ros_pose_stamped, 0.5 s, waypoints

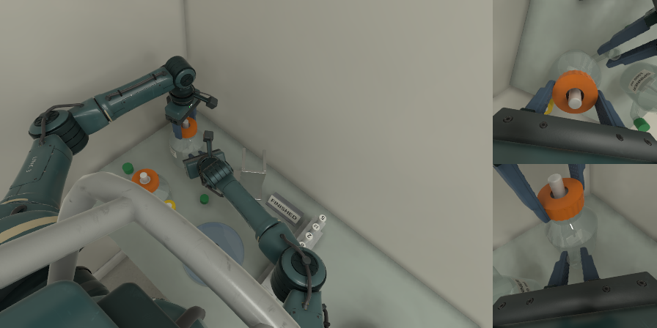R 497 311 116, 36 68 -64, 88 -47 0, 21. L 535 386 164, 1 0 -100, -99 -17 -1, 68. Base. Camera 134 -33 846, 50 24 -83, 58 -81 12
right_pose: {position: {x: 0.4973, y: 0.3115, z: 0.1163}, orientation: {x: -0.777, y: -0.468, z: -0.361, w: 0.218}}
right_gripper: {position: 0.0208}
left_pose: {position: {x: 0.5352, y: 0.3862, z: 0.1643}, orientation: {x: -0.765, y: 0.644, z: -0.004, w: 0.001}}
left_gripper: {position: 0.0679}
base: {forward: 0.0000, left: 0.0000, turn_left: 0.000}

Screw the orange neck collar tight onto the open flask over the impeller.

right_pose: {position: {x: 0.4977, y: 0.3116, z: 0.1163}, orientation: {x: -0.777, y: -0.468, z: -0.361, w: 0.217}}
right_gripper: {position: 0.0158}
left_pose: {position: {x: 0.5343, y: 0.3853, z: 0.1611}, orientation: {x: -0.321, y: 0.947, z: -0.004, w: 0.000}}
left_gripper: {position: 0.0580}
base: {forward: -0.0001, left: -0.0001, turn_left: 0.000}
